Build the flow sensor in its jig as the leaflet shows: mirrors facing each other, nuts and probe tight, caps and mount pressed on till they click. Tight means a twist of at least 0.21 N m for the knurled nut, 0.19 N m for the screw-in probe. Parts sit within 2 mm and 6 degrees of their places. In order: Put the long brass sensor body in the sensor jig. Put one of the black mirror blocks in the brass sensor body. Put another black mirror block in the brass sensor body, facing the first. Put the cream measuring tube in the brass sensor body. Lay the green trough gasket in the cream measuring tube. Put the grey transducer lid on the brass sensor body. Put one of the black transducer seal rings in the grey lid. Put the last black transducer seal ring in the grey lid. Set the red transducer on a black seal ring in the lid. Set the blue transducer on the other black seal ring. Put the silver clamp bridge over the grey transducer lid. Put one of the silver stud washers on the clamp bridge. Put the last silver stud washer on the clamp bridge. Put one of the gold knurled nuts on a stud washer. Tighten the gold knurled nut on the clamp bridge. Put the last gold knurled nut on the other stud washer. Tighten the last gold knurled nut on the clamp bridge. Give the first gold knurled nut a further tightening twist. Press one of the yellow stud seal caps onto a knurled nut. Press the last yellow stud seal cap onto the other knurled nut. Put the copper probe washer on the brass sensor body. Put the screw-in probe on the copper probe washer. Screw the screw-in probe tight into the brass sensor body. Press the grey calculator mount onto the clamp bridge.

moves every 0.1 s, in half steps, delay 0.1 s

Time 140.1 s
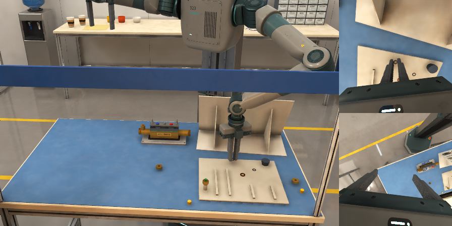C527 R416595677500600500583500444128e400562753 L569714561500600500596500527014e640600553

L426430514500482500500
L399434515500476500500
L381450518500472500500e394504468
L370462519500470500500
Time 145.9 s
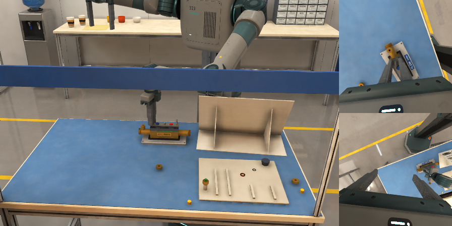C527 R416595677500600500583500444128e400562753 L478700618500600501541499591021e546621569

L506438499
L516436487
L534448469
L556472442
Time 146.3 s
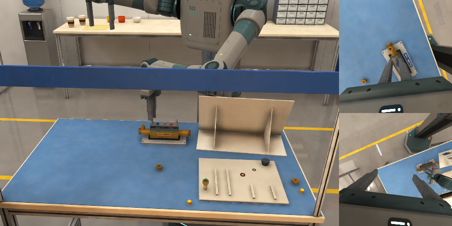C527 R416595677500600500583500444128e400562753 L479691617500600500541500591021e548616565

L577496421
L590514405
L595524399e615488447
L596528398e618486453
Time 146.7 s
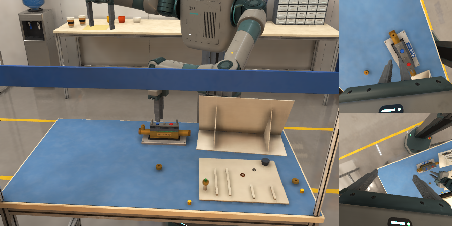C527 R416595677500600500583500444128e400562753 L492690604500600501541499591021e565614556

L596528398
L597528399
L599528400
L602530403
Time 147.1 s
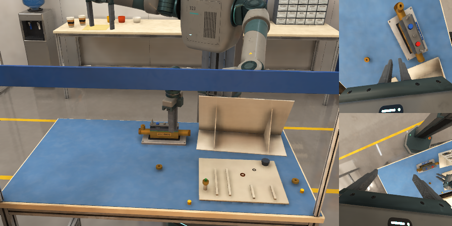C527 R416595677500600500583500444128e400562753 L508696586500600501541499591021e586612549

L607530407
L610530415
L615530422e616482498
L620530428e615480502
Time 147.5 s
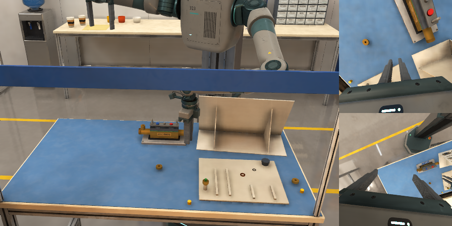C527 R416595677500600500583500444128e400562753 L526701570500600501541499591021e607610548

L623528434e616478508
L627530442e615480515
L630530450
L634530458
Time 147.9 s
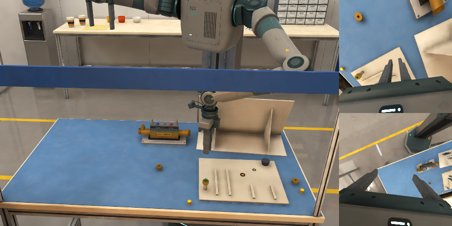C527 R416595677500600500583500444128e401562753 L546706559500600501541499591021e627606550

L637530464
L636528468
L635528472
L626526475
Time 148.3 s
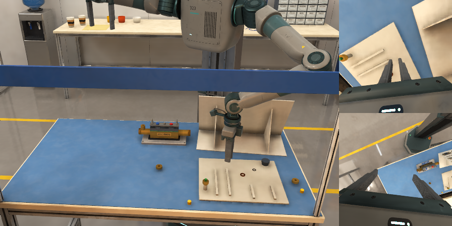C527 R416595677500600500583500444128e401562753 L569712553500600501541499591021e646602556

L609524479
L585518482e549480523
L563512487e533482514
L542506491
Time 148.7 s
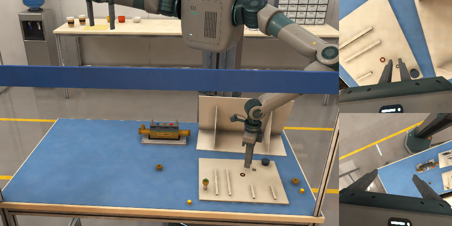C527 R416595677500600500583500444128e400562753 L587716549500600501541499591021e656599561

L527504496
hold
hold
hold
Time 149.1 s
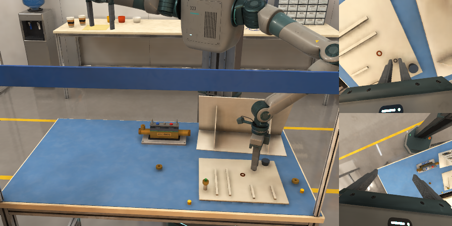C527 R416595677500600500583500444128e400562753 L591717548500600501541499591021e658598562

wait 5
L500498503
hold
hold
L499508502499500502500
L499516502
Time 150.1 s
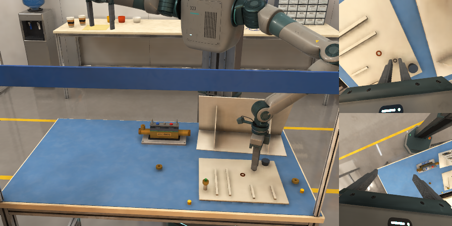C527 R416595677500600500583500444128e400562753 L591717548500600501541499591021e658598562

L500518500
L500516500
hold
L502504501
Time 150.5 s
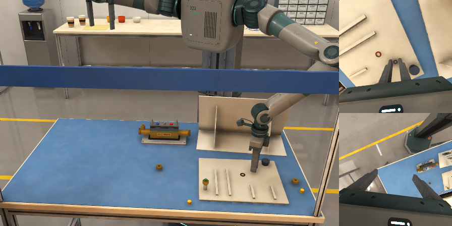C527 R416595677500600500583500444128e400562753 L591720548500600500541500591021e657600562

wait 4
L502502501
hold
hold
hold
L502504501
hold
hold
L502502501
L502502501499500502497
hold
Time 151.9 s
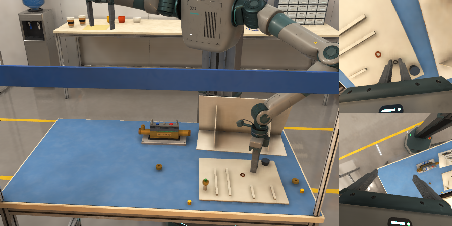C527 R416595677500600500583500444128e400562753 L591720548500600500541500591021e657600562

hold
L502502501500500500497
hold
L501502498500500500497
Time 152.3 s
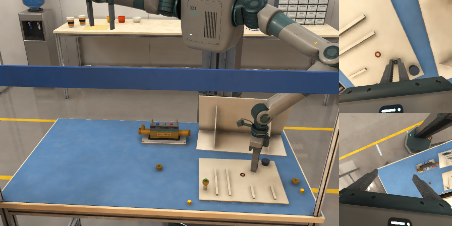C527 R416595677500600500583500444128e400562753 L591720548500600500541500591016e657600562

hold
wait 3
L501500498
L501492498
L501484498
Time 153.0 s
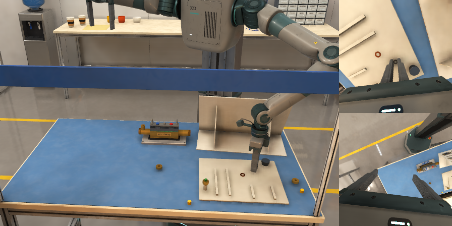C527 R416595677500600500583500444128e400562753 L591720548500600500541500591014e657600562

L502480501
L500480503
L500486503
hold
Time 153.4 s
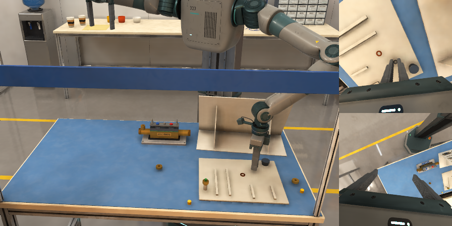C527 R416595677500600500583500444128e400562753 L591717548500600500541500591014e658598562

hold
hold
L488494505
L471490510
L439484517
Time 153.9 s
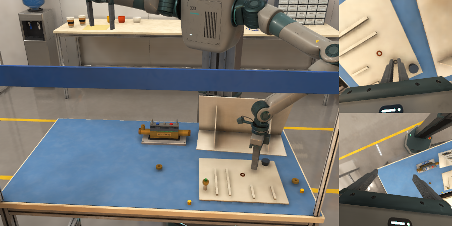C527 R416595677500600500583500444128e400562753 L590716548500600500541500591014e657599562

L413478523
L390472528
L379470532e413522461
L374468533e401520459
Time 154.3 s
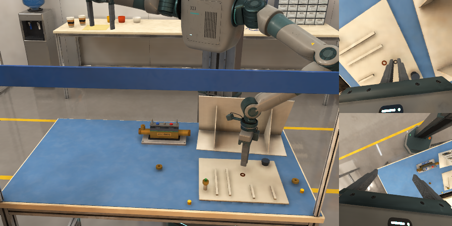C527 R416595677500600500583500444128e400562753 L575713552500600500541500591014e646602556

L372468534e394518461
L372468534
L374468535
L374468535
